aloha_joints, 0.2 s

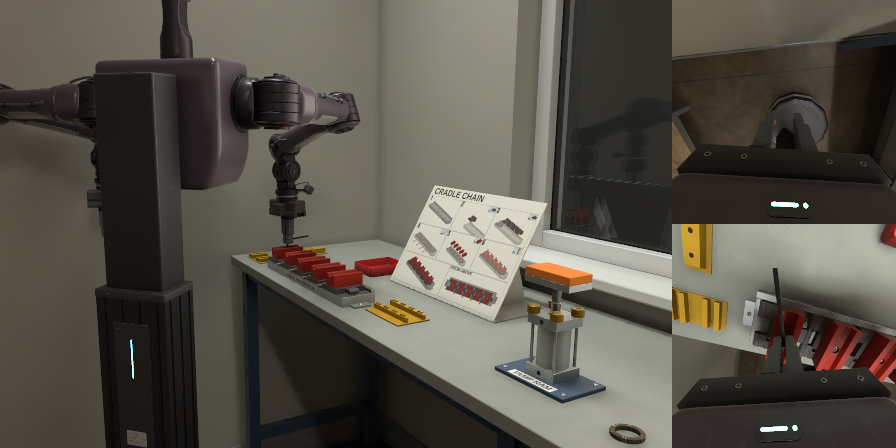R joints 88 14 -109 71 -71 3 -7, 538 -67 95, 0 -1 -100, -41 -91 1, 4. L joints 80 97 -96 132 -77 -10 -21, 285 369 141, -1 0 -100, 57 -82 0, 26. Torso joints 791. Base. Camera -1213 -740 471, 94 28 -17, 29 -96 0
[1.396, 1.692, -1.682, 2.303, -1.346, -0.175, -0.374, 0.23, 1.528, 0.244, -1.897, 1.243, -1.239, 0.057, -0.130, 0.04, 0.791, 0.000, 0.000, 0.000]

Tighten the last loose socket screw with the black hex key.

[1.393, 1.691, -1.685, 2.300, -1.340, -0.179, -0.376, 0.23, 1.511, 0.244, -1.874, 1.230, -1.257, 0.043, 0.319, 0.00, 0.792, 0.000, 0.000, 0.000]
